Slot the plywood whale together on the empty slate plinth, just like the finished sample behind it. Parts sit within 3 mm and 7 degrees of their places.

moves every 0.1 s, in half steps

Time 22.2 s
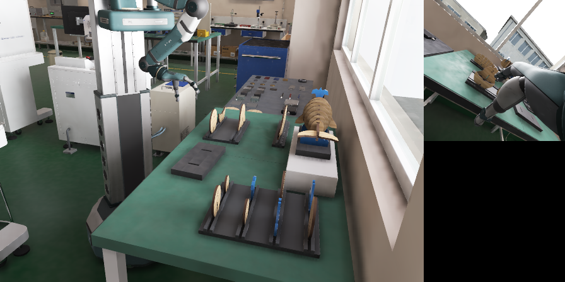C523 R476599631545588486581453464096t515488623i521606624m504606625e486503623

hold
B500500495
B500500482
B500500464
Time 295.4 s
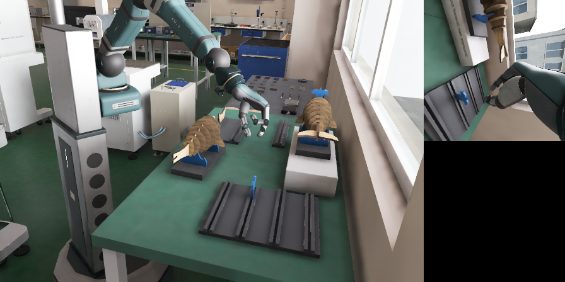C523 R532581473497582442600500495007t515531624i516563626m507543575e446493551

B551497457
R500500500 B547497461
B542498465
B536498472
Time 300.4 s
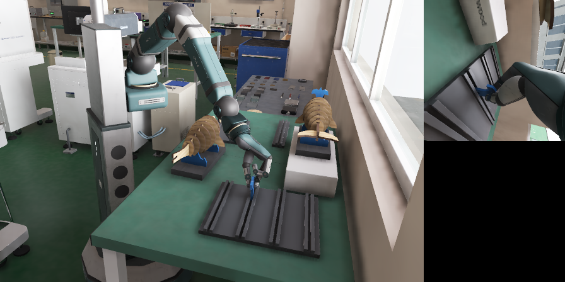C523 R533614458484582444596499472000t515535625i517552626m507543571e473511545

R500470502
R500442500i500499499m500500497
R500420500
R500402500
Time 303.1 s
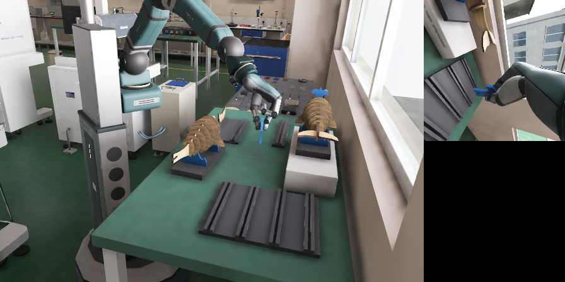C523 R537572463489582443598499480000t515535625i517552626m507543567e461493557

R500500502 B461500528
B456500534
B451499541
B446499548
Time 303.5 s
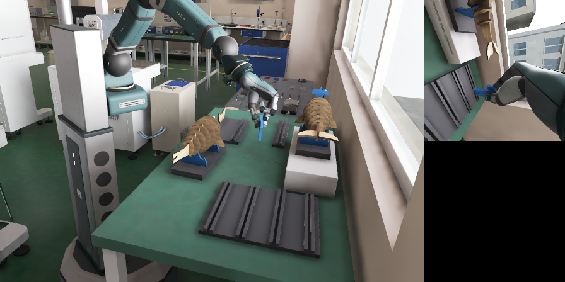C523 R537572468495582442600499490000t515535625i517552626m507543567e450493553

R502500500 B441499553
B437499558
B433498565
R500500502 B430497570
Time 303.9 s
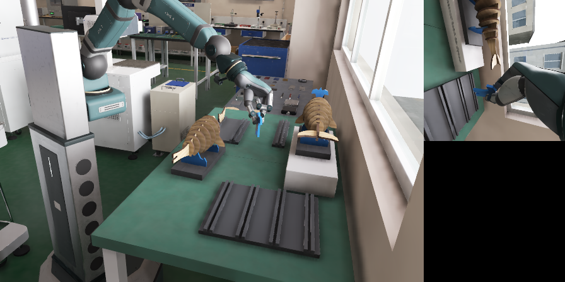C523 R536572474505582442600499507000t515535625i517552626m507543567e436493544

B427497574
B425496576
R502500500 B424496578
B424495579
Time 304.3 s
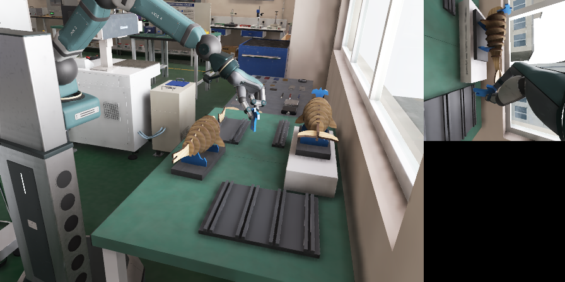C523 R533571486519582445595499531000t515535625i517552626m507543567e422492531

B424495578
B424495578
B424495576
B426495575
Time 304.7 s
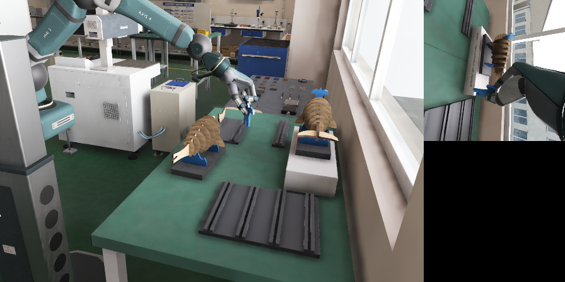C523 R530571495529582450587499549000t515535625i517552626m507543567e411493515

B429495572
B432496568
B435496565
R500500498 B438496561
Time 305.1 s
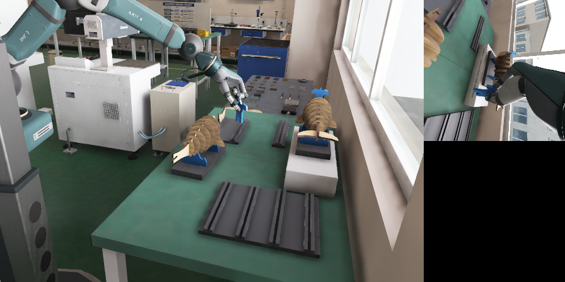C523 R524571502538582457576499565000t515535625i517552626m507543567e403493499

B443497558
B448497551
B453498546
B459498541
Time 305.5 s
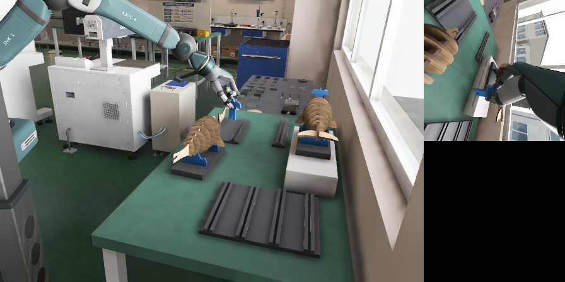C523 R519572508545582464564499577000t515535625i517552626m507543567e400492485

R500500498 B465498534
B472499529
B478499520
R502500500 B485499515
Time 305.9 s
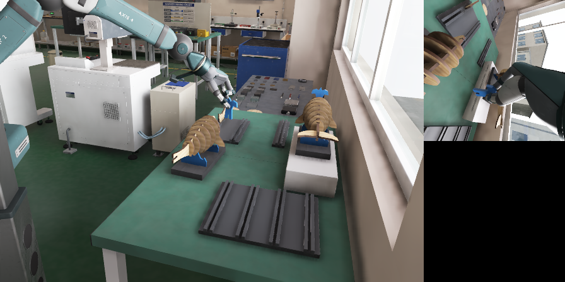C523 R516572510548582467558499582000t515535625i517552626m507543567e399492478

R502500500 B491499510
hold
hold
hold
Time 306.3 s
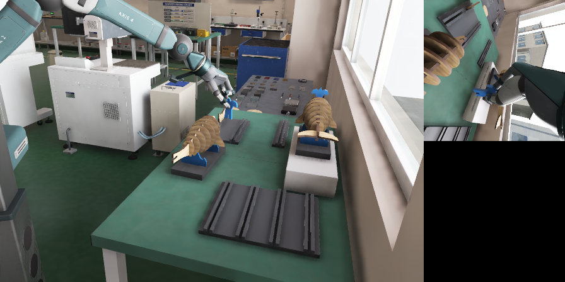C523 R516572510548582468557499582000t515535625i517552626m507543567e400493476

hold
hold
hold
hold
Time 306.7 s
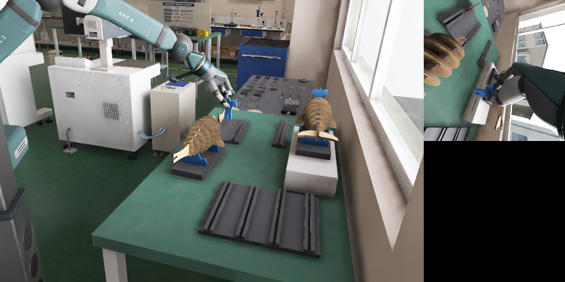C523 R516572510548582468557499582000t515535625i517552626m507543567e400493476

hold
hold
R494500519500496500500 B500500500
R488500541500494500500
R481500568500488500500
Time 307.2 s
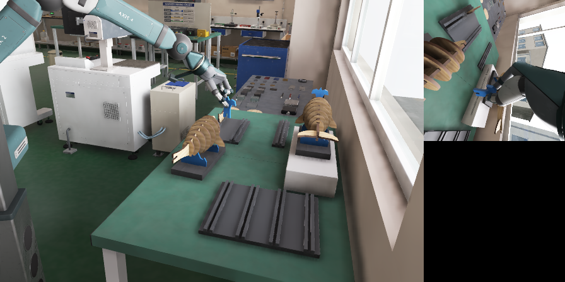C523 R515572513548582469555499583000t515535625i517552626m507543567e399493478

R473500586500486500500
R466500597500484500500
R464502599500484500500
R462512593500484500500
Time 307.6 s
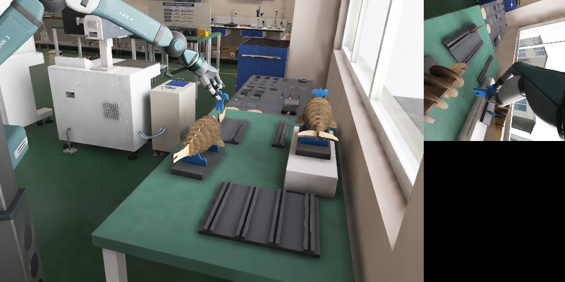C523 R509572533552582474545499589000t515535625i517552626m507543567e398494484

R463524583500486500500
R477538552
R490542521500496500500
R497530506
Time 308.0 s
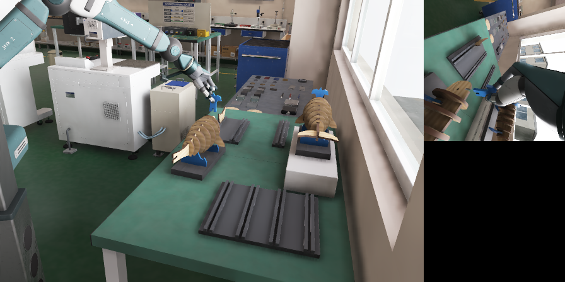C523 R504577544553582478540499592000t515535625i517552626m507543567e398496488

R498512504
R498502502
hold
hold
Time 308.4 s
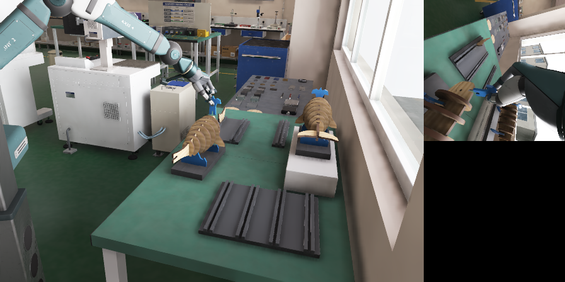C523 R504580544553582478539500592000t515535625i517552626m507543567e399497489

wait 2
R500500500
R500506500
R500516500502500498500
R498526500
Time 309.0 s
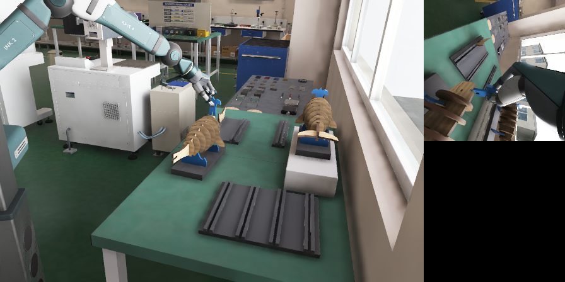C523 R504582544554581478539499592000t515535625i517552626m507543567e399497489

R498528500500500500500
R500526500
R500516500
R500506500
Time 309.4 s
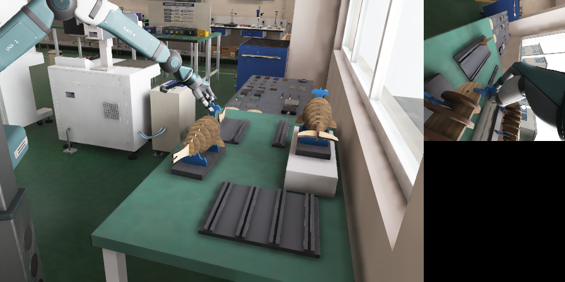C523 R504587544554581478539499592000t515535625i517552626m507543567e400499490

hold
R500500500
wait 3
R500502500
R500504500
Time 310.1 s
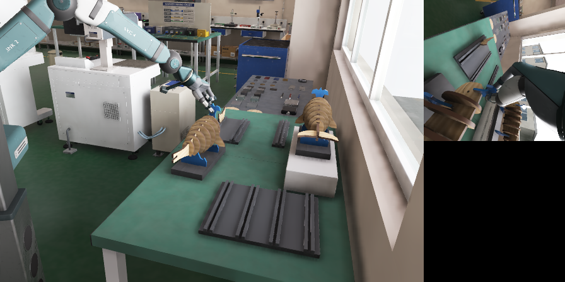C523 R504587544554581478539499592000t515535625i517552626m507543567e400499490

R500508500
R500512500
R500512500
hold
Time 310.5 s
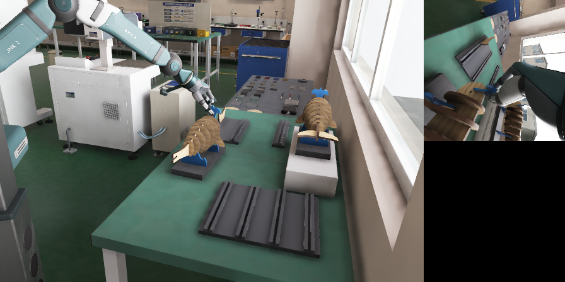C523 R504589544554581478539499592000t515535625i517552626m507543567e401500490

R500502500
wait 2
Rt501504499i500499500
Rt501500500i500501500
Rt500498500i500502501
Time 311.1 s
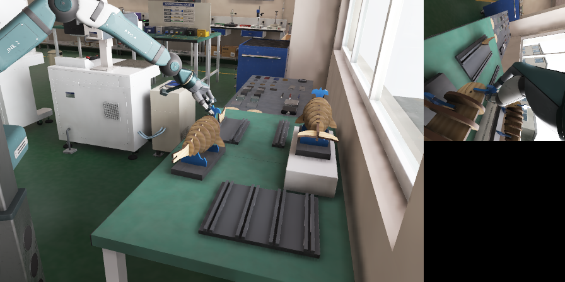C523 R504589544554581478539499592000t515535625i516553626m507543567e401500490

Rt500495500i499504501
Rt500491499i498516501m500500502
Ri498514499m500500505
Rt500499500i499507499m500500506
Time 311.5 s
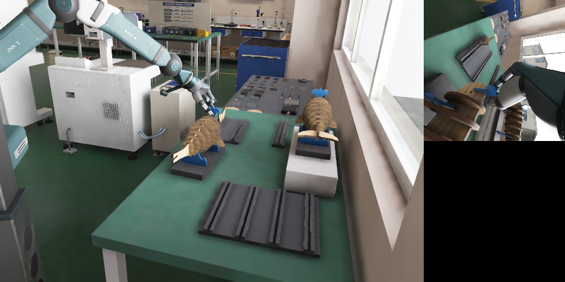C523 R504589544554581478539499592011t515528625i515563627m507543569e401500490

Rt500503500
R500492500i500498500
R500482500m500500502
R500468500
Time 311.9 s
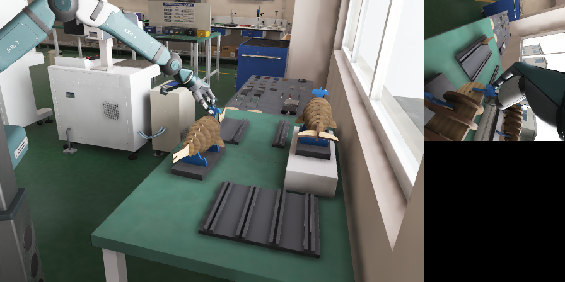C523 R504588544554581478539499592008t515530625i515563626m507543573e401499490

R500458500
R500454500
R500462500
R498476498
